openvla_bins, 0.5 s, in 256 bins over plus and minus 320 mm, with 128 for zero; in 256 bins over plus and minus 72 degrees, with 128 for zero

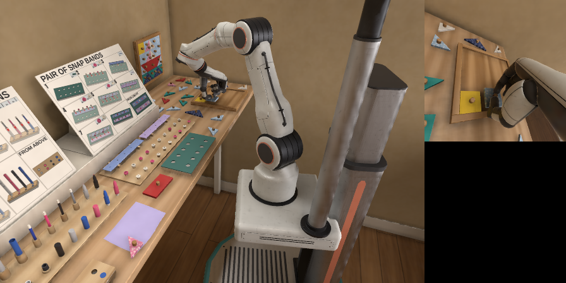R 2 -215 1458, 4 83 56, 77 -38 51, 0, tips 24 51 154, 26 81 157, 9 61 99, -14 58 88, -31 57 80. Base. Camera 640, 0 -84 -54

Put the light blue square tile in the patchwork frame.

128 129 129 128 128 128 0 128 128 128 128 128 128 128 128 128 128 128 128 128 128 128 128 128 128
